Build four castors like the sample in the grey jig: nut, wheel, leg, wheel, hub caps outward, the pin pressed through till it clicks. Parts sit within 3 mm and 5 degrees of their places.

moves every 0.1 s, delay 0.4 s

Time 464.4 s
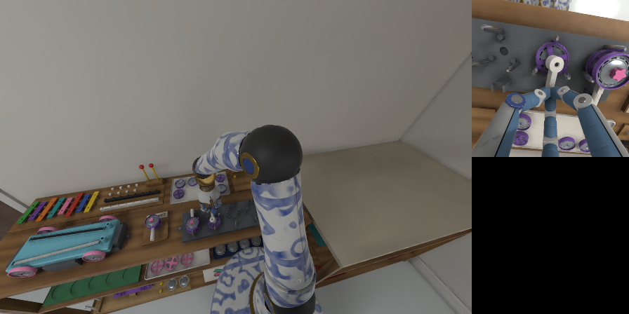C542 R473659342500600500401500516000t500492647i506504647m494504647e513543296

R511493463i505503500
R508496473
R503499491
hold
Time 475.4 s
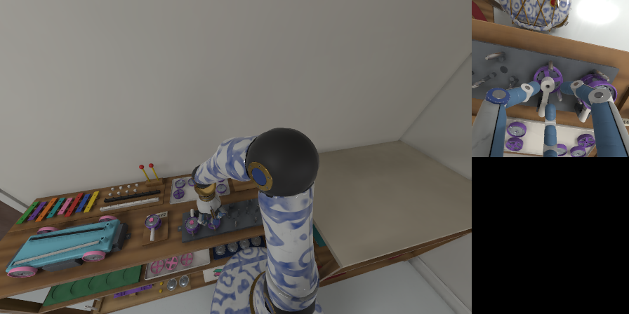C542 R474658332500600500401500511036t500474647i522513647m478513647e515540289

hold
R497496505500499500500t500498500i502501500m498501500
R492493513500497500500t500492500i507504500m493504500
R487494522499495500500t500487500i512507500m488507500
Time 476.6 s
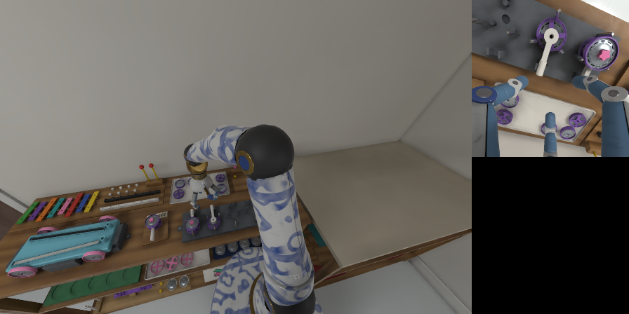C542 R464651352500600499400500495075t500454647i539523647m460523647e511545299

R476509540501491501500
R476511540501490501500
R477514539501490501500
R481518533501492501500
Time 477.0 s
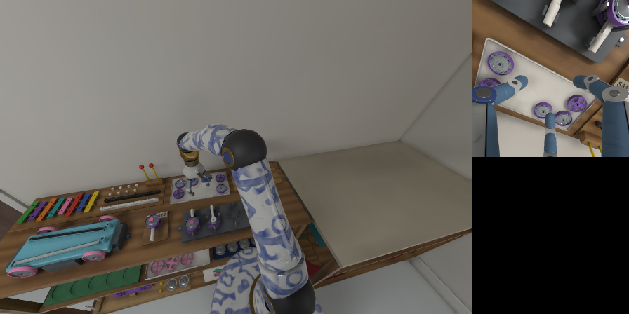C542 R454653368501600499402501481076t500454647i540523647m460523647e504556314

R485520525501494501500
R490519516
R496515507501499501500
R499508502
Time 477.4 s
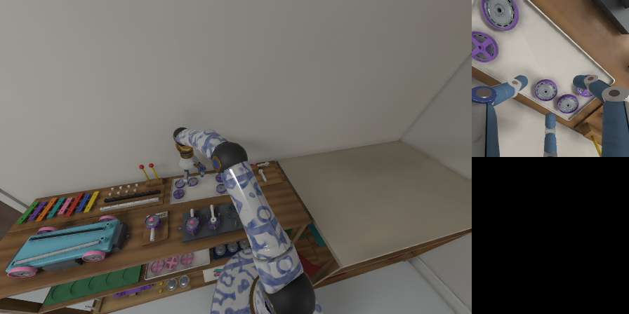C542 R443659387501600499406500466076t500454647i540523647m460523647e495574327

hold
hold
hold
hold
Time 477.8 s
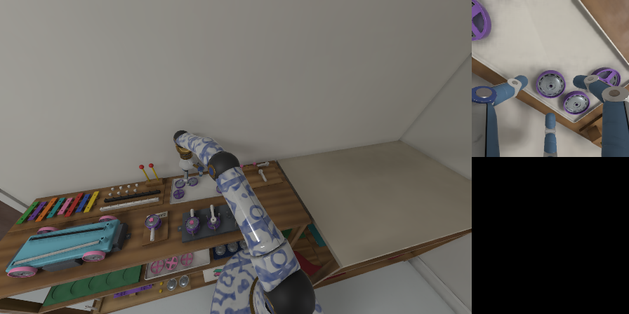C542 R439666393500600499408500461076t500454647i540523647m460523647e490587332

R500507500500497500500t500503500i498499500m502499500
R499514500500495500500t500505500i496497500m504498500
R500514500500495500500t500505500i496497500
R500512499t500506500i495497500m504497500
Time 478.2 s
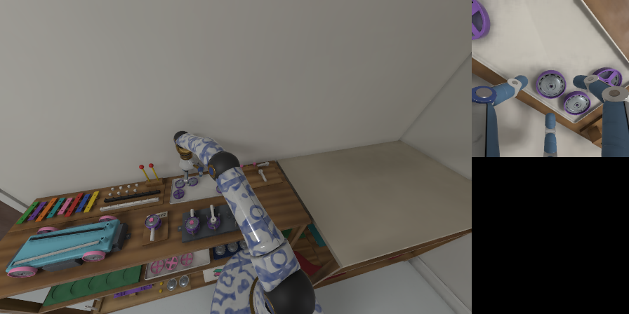C542 R439666393500600500408500461076t500454647i540523647m460523647e490587332

R500509500500499500500t500506500i495498500m504497500
R500505500t500506500i495498500m504497500
Rt500506500i495497500m505498500
Rt500506500i495497500m505498500
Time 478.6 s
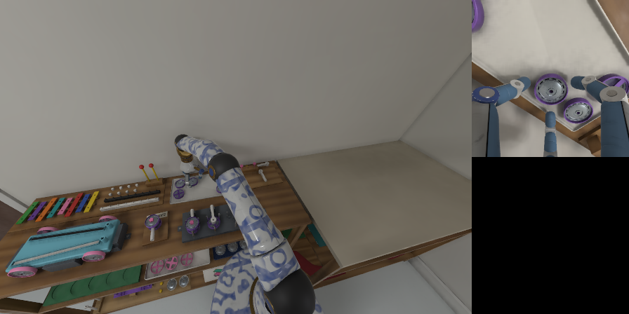C542 R439671393500600500410500456068t500459647i537521647m463521647e490589333

Rt500506500i495497500m505498500
Rt500501500i499499500m504497500
Rt500503499i497498499m502498499
Rt500506498i492495497m506496498
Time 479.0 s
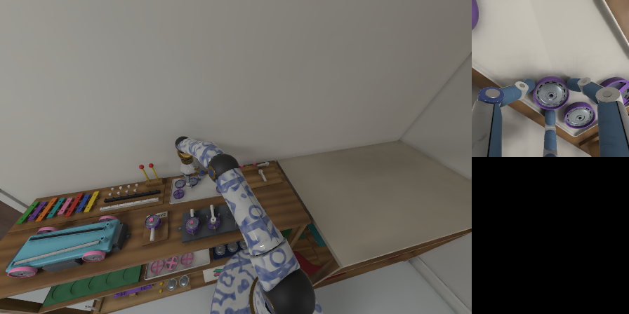C542 R439673393500600500411500455055t500466647i531518647m468518647e490590334

Rt500510497i488493496m510494497
hold
R500497500m510495497
R501494500
R502487498
R503482495500502500500
